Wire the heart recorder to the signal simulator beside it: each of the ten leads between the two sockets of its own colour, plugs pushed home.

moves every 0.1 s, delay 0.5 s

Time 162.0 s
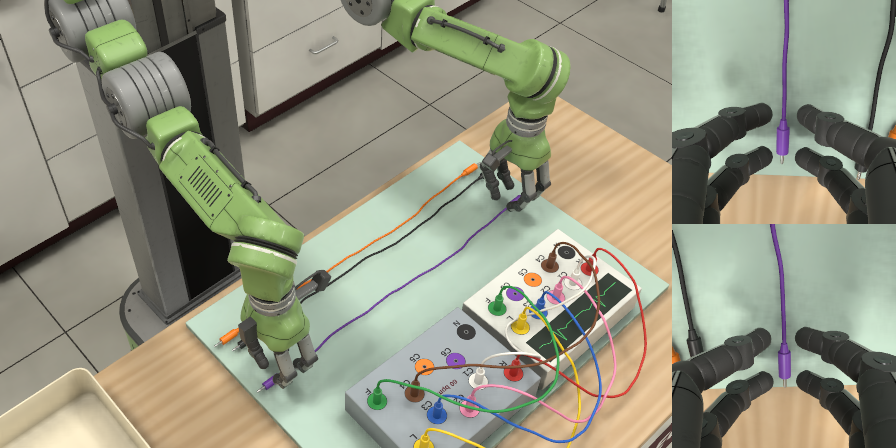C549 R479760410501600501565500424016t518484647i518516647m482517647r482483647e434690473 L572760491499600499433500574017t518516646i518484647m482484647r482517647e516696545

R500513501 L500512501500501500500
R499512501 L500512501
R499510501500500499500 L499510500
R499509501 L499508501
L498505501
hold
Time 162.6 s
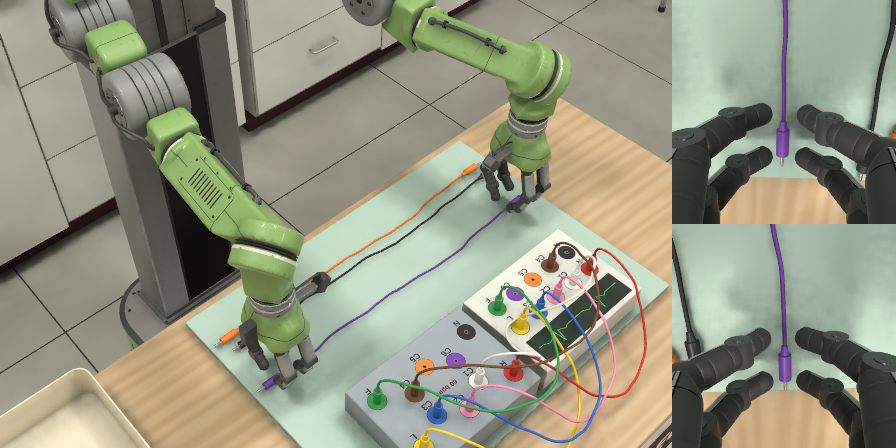C549 R479763410501600501565500424016t518484647i518516647m482517647r482483647e434691473 L572763491498600499434500575017t518516646i518484647m482484647r482517647e516696545

L499503501
L499503501500500501500
hold
hold
R499503501501500500500t500503500i500497500m500498500r500503500 Lt500498500i500503500m500503500r500497500
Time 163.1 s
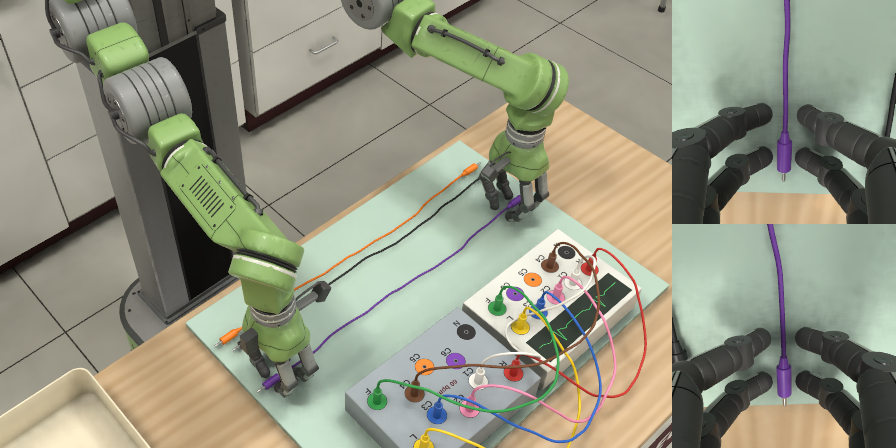C549 R479766410502600501565499424016t518484647i518516647m482517646r482483646e434692473 L572766491499600498434501575017t518516646i518484647m482483647r482516646e516697545

Rt500505500i500495500m500495500r500505500 Lt500495500i500505500m500505500r500495500
Rt500505500i500495500 Li500505500
Rt500505500i500495500m500495500 Lt500495500i500505500m500506500r500495500
Rt500505500i500495500m500495500r500506500 Lt500495500i500505500m500506500r500495500
Rt500505500i500495500m500495500 Lt500495500i500505500m500506499r500499500
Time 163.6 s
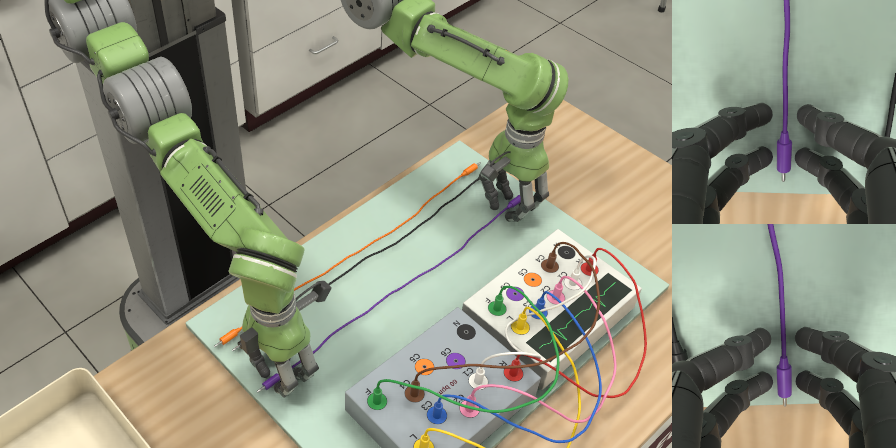C549 R479766410501600501565500424016t518484647i518516647m482516646r482483646e435692472 L572766491499600498434501575016t518516646i518484647m482484647r482517646e517697545

Rt500505500i500495500m500494500 Lt500495500i500505500m500507499r500501500
Rt500506500i500494500m500494500r500507500 Lt500496500i500505500m500508499r500501500
Rt500506499i500494499m500499499r500507499 Lt500495500i500506500
Rt500507499i500492499m500500499r500503499 Lt500494500i500507500m500508499
Rt500506497i500492496m500493497r500508497 Lt500494499m500509498
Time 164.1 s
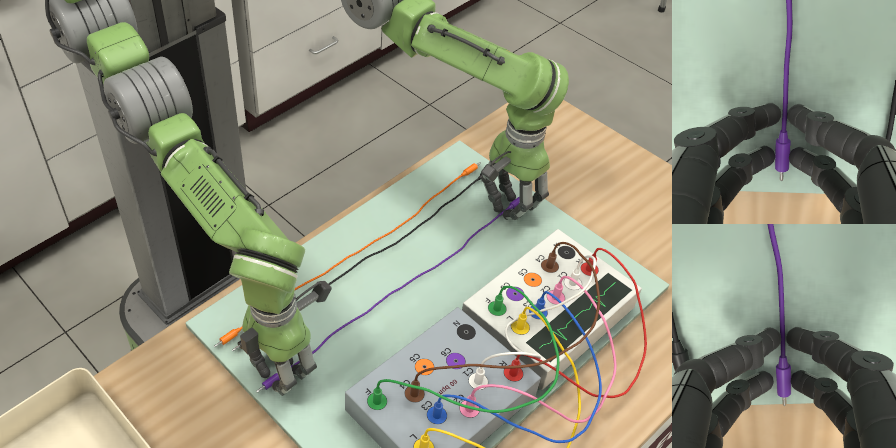C549 R479766410501600501565500424000t518492647i518508647m482510647r482484647e435692472 L572766491499600498434501575000t518508647i518492647m482486648r482512647e517697545

Rt500509495i500487494m500487495r500513495 Lt500497499i500507498
Rt500510494i500487493m500486495r500513495 Lt500493497i500510496m500507497r500494498
R499504502t500510495i500487494 Lt500490495i500515493m500510495r500488496
Rt500509496 Lt500489495i500516493m500511495r500487495
hold
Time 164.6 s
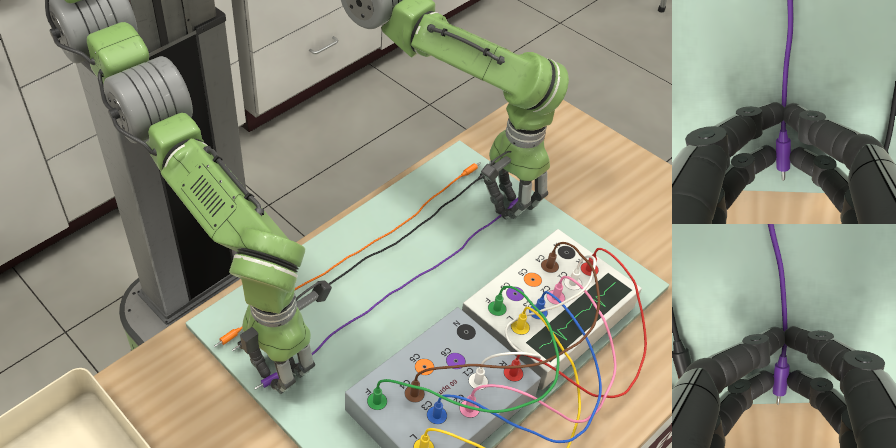C549 R479766410501600501565500424000t518494649i518507648m482510647r482485647e435692472 L572766490499600498434501575000t518506649i518493649m482489648r482513647e517697545

hold
hold
hold
hold
hold
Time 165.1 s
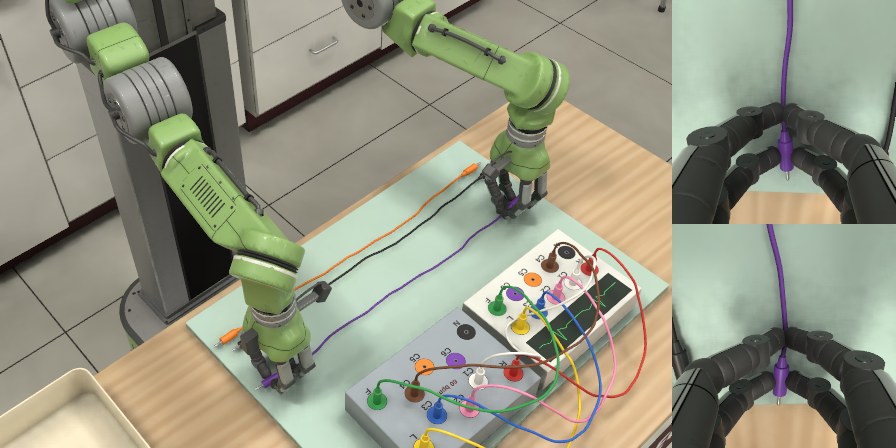C549 R479766410501600501565500424000t518495647i518507648m482508647r482486647e435692472 L572766490499600498434501575000t518505648i518493649m482491647r482513647e517697545

hold
hold
hold
R499503502 L497503503
R500497503 L496497502
R500490503 L496490501
R501484503 L497484499
R501482502 L498483500
R500488503 L497489501
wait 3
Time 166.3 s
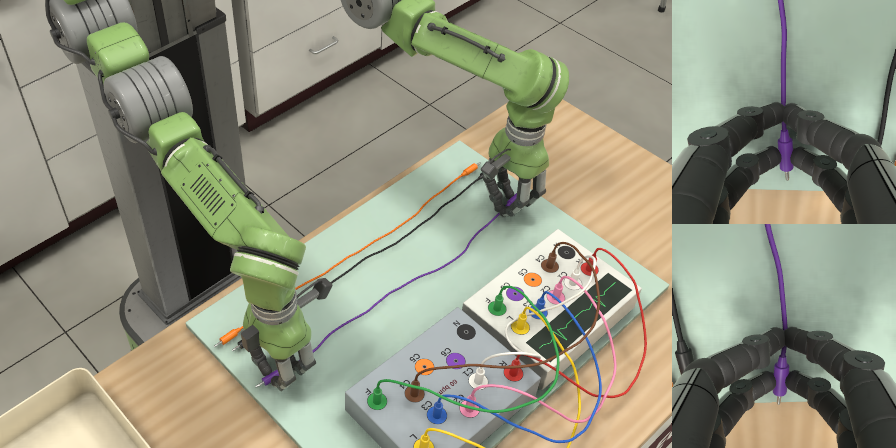C549 R479763410501600501565500424000t518495647i518507648m482508647r482486647e434691473 L571763490498600498434500575000t518505648i518494649m482491647r482513647e516696545

hold
hold
hold
R504491500500505500500 L500490497500496500500
R511481498500511500500 L500481491500490500500
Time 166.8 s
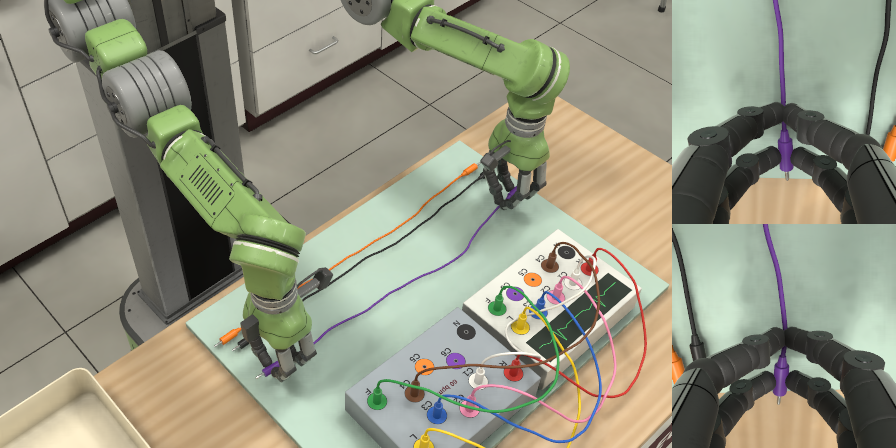C549 R480760411501600501565500424000t518495647i518507648m482508647r482486647e434690473 L571760490498600499434500575000t518505648i518494649m482491647r482513647e516695545

R519469496500518499500e512484490 L501470482499482501500e504490493
R524464494501523497500e508491494 L501464477498476502500e510479485
R527462493502526494500e513481486 L503462475495473503500e508483489
R526466492504527492500 L503466476492472504500
R525470493503528490500e507482490 L503472479491472504500
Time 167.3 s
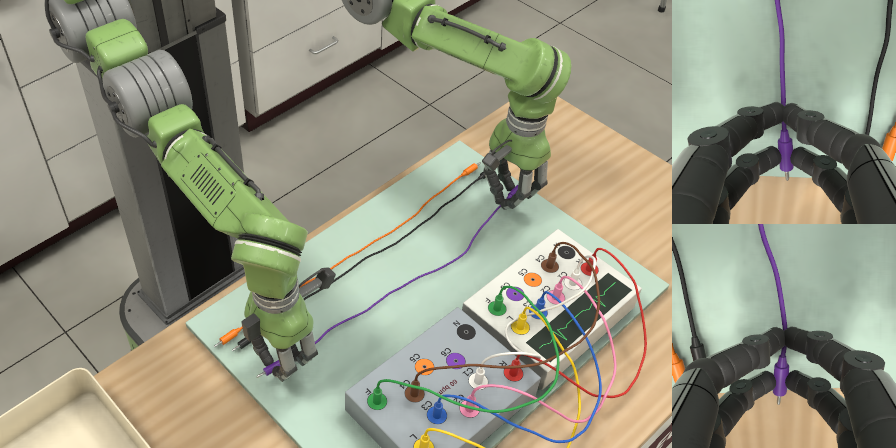C549 R482757410502600501559500420000t518495647i518507648m482508647r482486647e436688472 L571757489499600498429500571000t518505648i518494649m482491647r482513647e516693544

R523473493502528489500 L503472480489472504500
R522474493500528488500 L502473481488473503500
R522475493499527488500 L501475482488473501500
R522476495498527487500 L501476481488473500500
R523477496497527487500 L500478481487473499500
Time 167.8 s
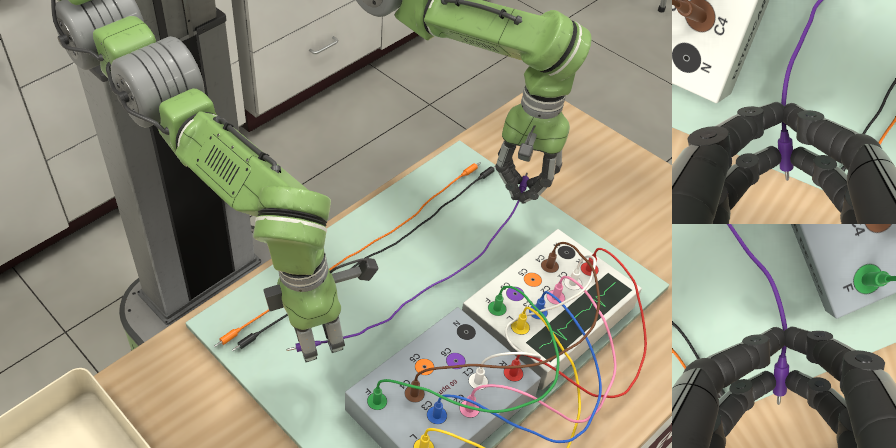C549 R495740406513599502518500402000t518495647i518507648m482508647r482486647e441679467 L573740476496599487405500532000t518505648i518494649m482491647r482513647e520685539

R524479496495526486500 L499479479486473497500
R526481498493525486500 L498481478485474495500
R528485500491524485500 L495484475483476493500
R533488503489521483500 L492489472482479491500e477514505
R538498507486515480500e501514513 L488499468479485489500e475520508
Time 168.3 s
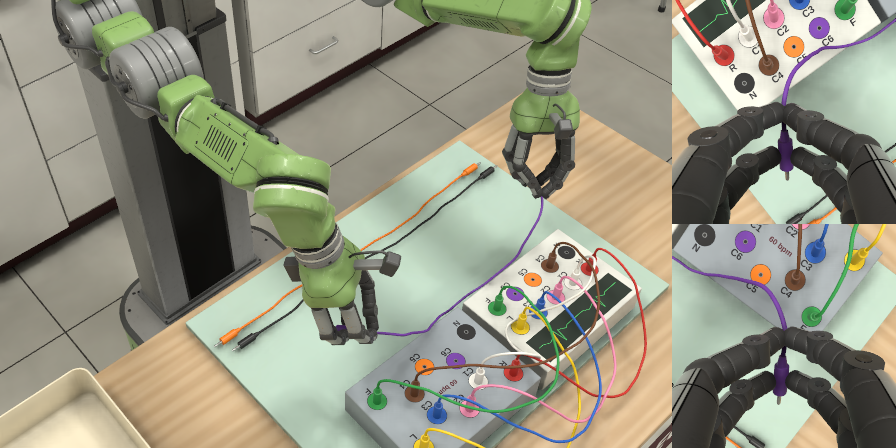C549 R508728403532594490470500405000t518495647i518507648m482508647r482486647e440677470 L574727465505594467401500484000t518505648i518494649m482491647r482513647e518684540

R540508511483508479500e496536526 L485508465477492486500e485514506
R537519514481501478500 L484518468475499484500
R530526515480497477500 L484525474474503483500
R520528512479496476500 L486528483474504483500
R511531511479497476500 L488531491474503483500
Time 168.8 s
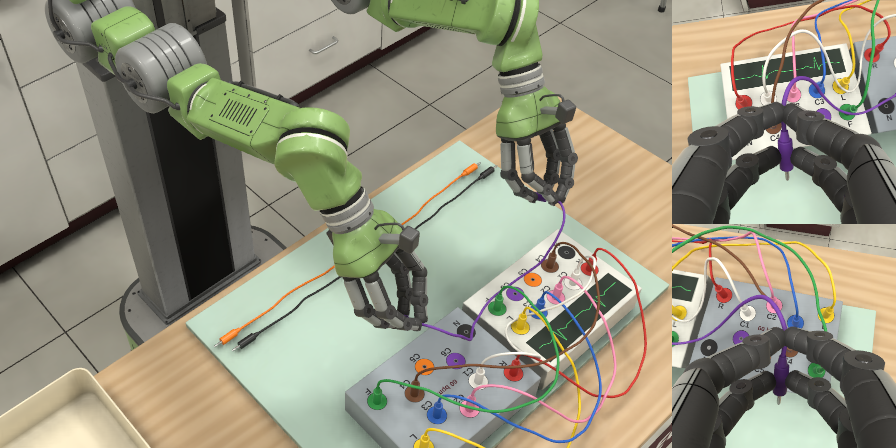C549 R525720402548578461436500423000t518495647i518507648m482508647r482486647e440684480 L572721450533578447415500447000t518505648i518494649m482491647r482513647e507691544

R501531508480498476500 L492532500474501483500
R495530506481499477500 L494531506475501484500
R492526504484500482500 L495526507479501487500
R494519503489500487500e503509497 L497519506485500491500
R497509502494500493500 L498510504492500495500
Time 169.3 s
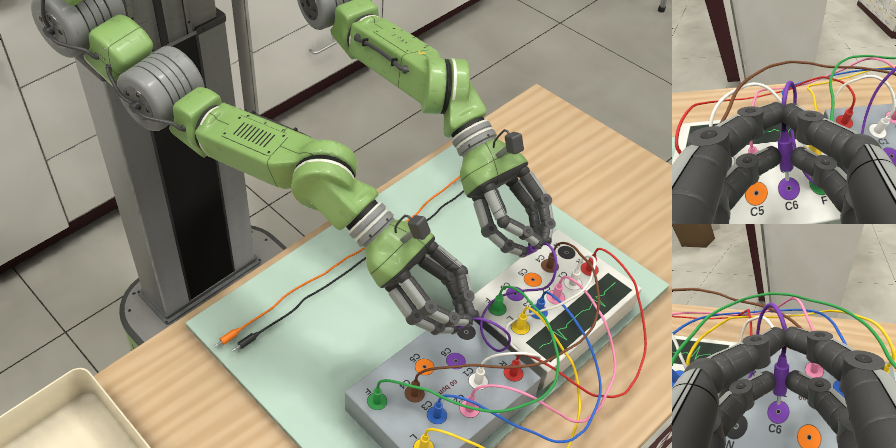C549 R539731407572537442437500422000t518495647i518507648m482508647r482486647e433705492 L566731437548538421414500448000t518505648i518494649m482491647r482513647e496706553

R498504502
hold
hold
hold
hold
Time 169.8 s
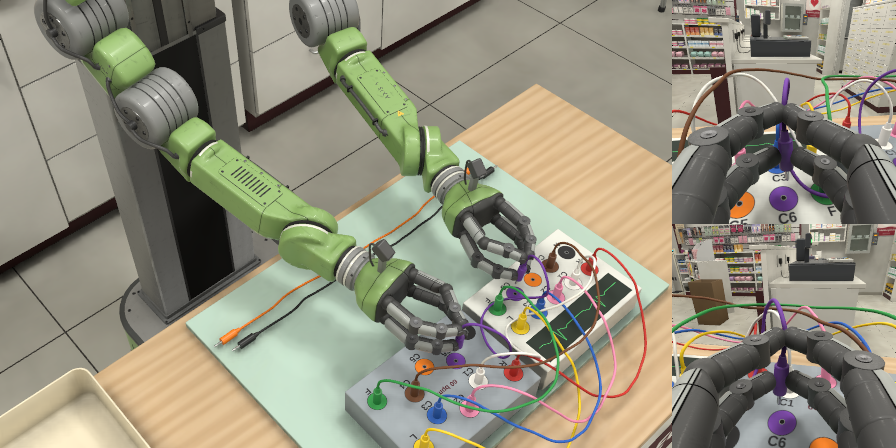C549 R538741409578503438438500422000t518495647i518507648m482508647r482486647e431713493 L564741439551503414414500449000t518505648i518494649m482491647r482513647e494716556

R500504500496500502500 L500505499502500497500
R501509501493500504500 L500510499503500495500
R501511501493500504500 L499511499503500495500
R501508501496500502500 L499509499502500496500
R499508502498500501500 L499508500
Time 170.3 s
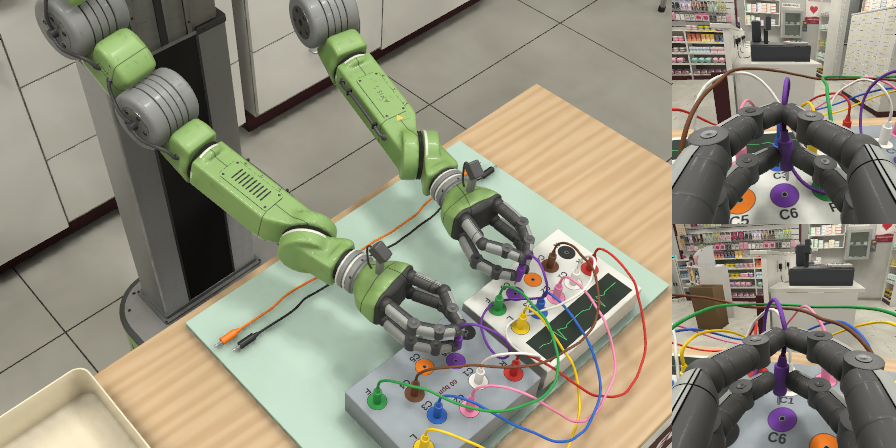C549 R538741409578502438438500422000t518495647i518507648m482508647r482486647e432713493 L564741439551502414414500449000t518505648i518494649m482491647r482513647e494716556

R499507502 L499507501
R499504501
hold
hold
hold
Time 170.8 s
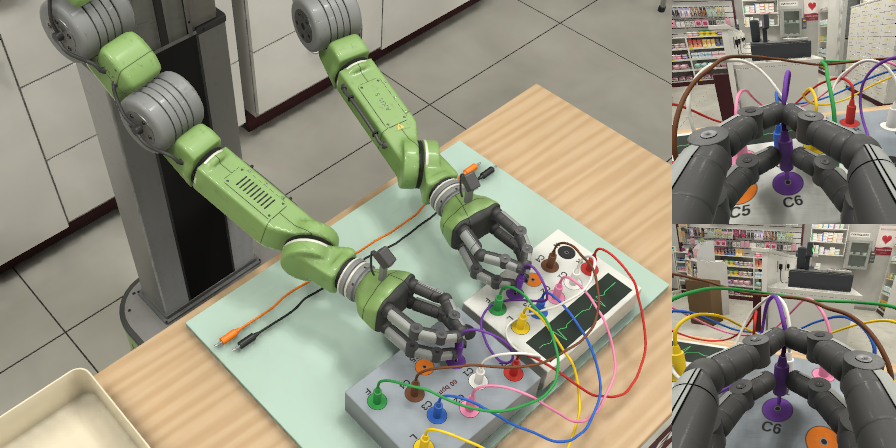C549 R538746409578501438438490422000t518495647i518507648m482508647r482486647e433714492 L564746438551502414414508449000t518505648i518494649m482491647r482513647e495716554

R500503500 L500504500
R500506501 L500507501
R499508501 L499509501
R499509501 L499511501
R499509500
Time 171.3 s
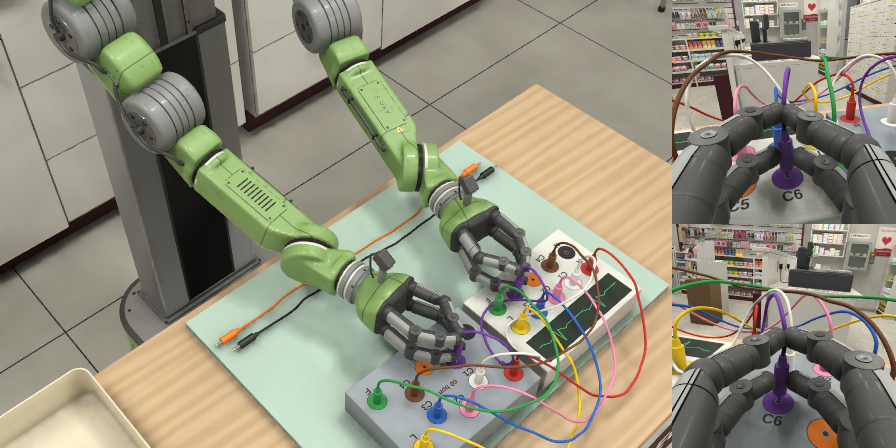C549 R538747409578500438438490422000t519495647i518507648m482508647r482486647e434714491 L564747438551501414414508449000t518505648i518494649m482491647r482513647e496716554

hold
hold
hold
R500503501500500501500t500507497i500489495m500490496r500511496 L500504501501500500500t500492496i500513493m500509496r500490496
R500501500500500500500t500500498i500497497m500497498r500506498 L500502500500500500500t500500498i500504496m500503498r500495498
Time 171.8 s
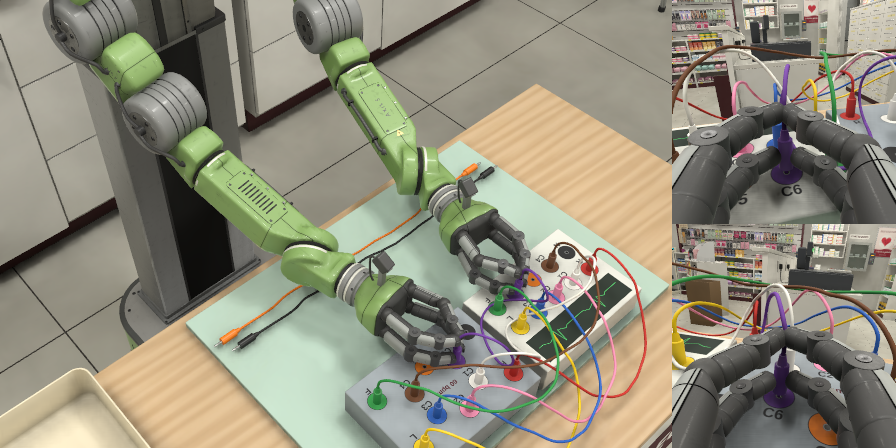C549 R538748409578499438438490422000t519495647i518507648m482508647r482486647e435714490 L564748438551500414414508449000t518504648i518494649m482491647r482513647e496717552

Rt500491499i500506498m500505499r500500499 L500501500t500509498i500494497m500495499r500501499
R500500500t500489499i500510499m500508499r500498499 Lt500512499i500490498m500493499r500504499
R500496500503500499500t500489500i500511500m500509500r500498500 L500496500500500502500t500511500i500489499m500493500r500504500
R501488500505500498500t500495500i500507501m500506500r500498500 L500488499499500504500t500505500i500493500
R502485500506499498500i500502500m500502500 L500484499499500506500m500498500
R501486501506499498500 L499487500499500506500
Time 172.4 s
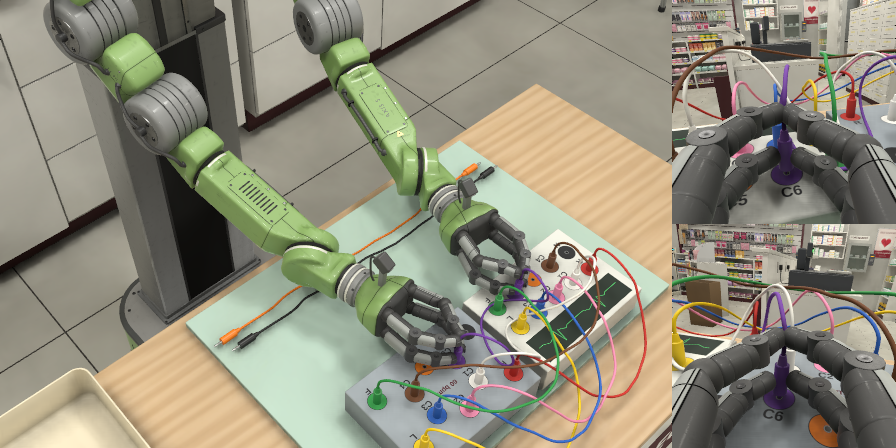C549 R538748409578499438438490422000t519493646i518508646m482509647r482485647e435714490 L564748438551500414414508449000t518507647i518493647m482490647r482513647e496717553

R500490500504500499500 L500490500
Lr500499500
L500499500
hold
R500500501
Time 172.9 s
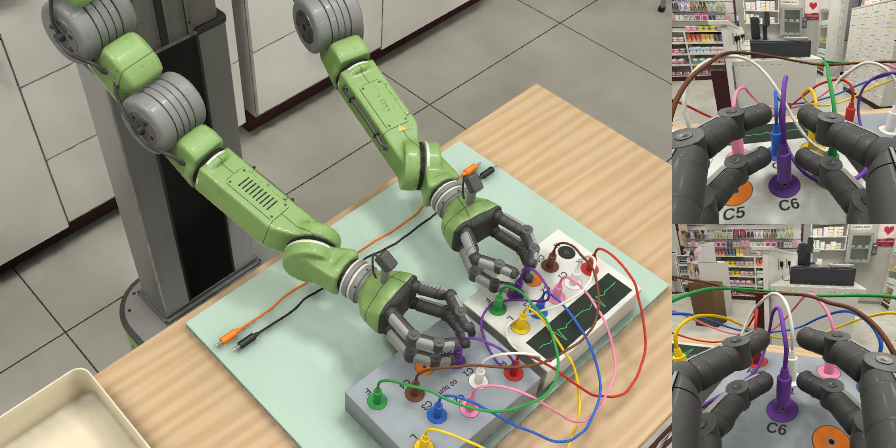C549 R539744408579502438438498421018t519483646i518517646m482517646r482483647e434713491 L565744437551503414414501449017t518516646i518483646m482483646r482517647e495716554

hold
R499499502501500499500t500504500i500496500m500496500r500505500 Lt500496500i500504500m500504500r500495500
R499498502 L499498501
R499499502t500504500i500496500m500496500r500505500 L499498501t500496500m500504500r500495500
Rt500504500i500496500m500496500r500505500 Lt500496500i500504500m500505500r500495500
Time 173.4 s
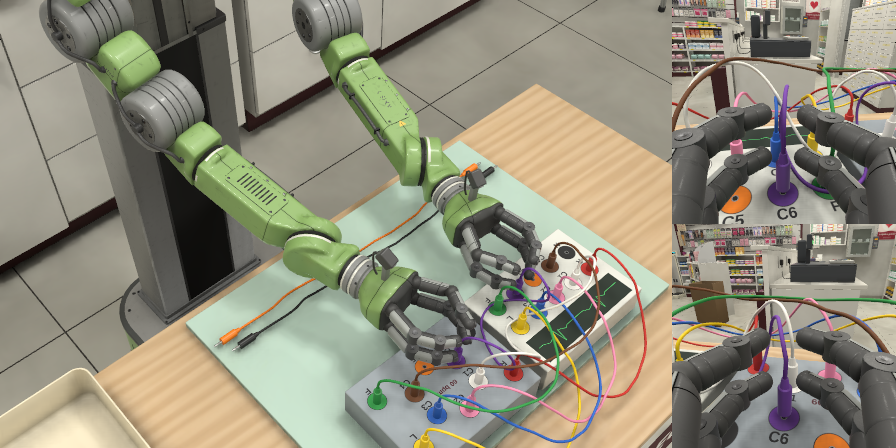C549 R540744408579503438438499421018t519483646i518517646m482517646r482483647e434713492 L565744437551504414414500449017t518516646i518483646m482483646r482516647e495716554

Rt500504500i500496500m500496500r500505500 Lt500496500i500504500r500495500
Rt500504500i500496500m500496500r500505500 Lt500496500i500504500m500505500r500495500
Rt500504500i500496500m500501500r500505500 Lt500496500i500504500m500501500r500499499
Rt500504500i500496500r500500499 Lt500496500i500504500m500500499r500500499
Rt500504500i500496500r500500499 Lt500496500i500504500m500500499
